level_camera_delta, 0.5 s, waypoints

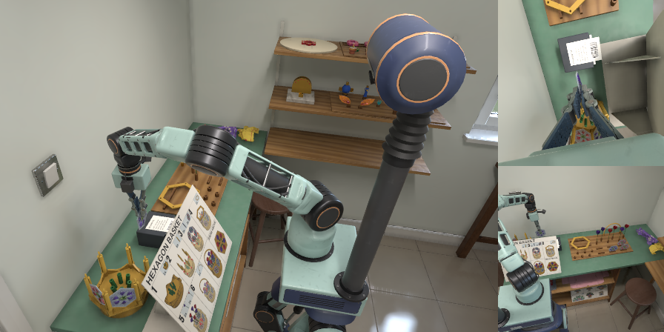R -323 746 819, 1 100 9, 100 -1 -8, 4. Base. Camera 970, 3 55 83, 100 -6 0

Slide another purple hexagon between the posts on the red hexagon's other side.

R392482335490499501496 B500500500
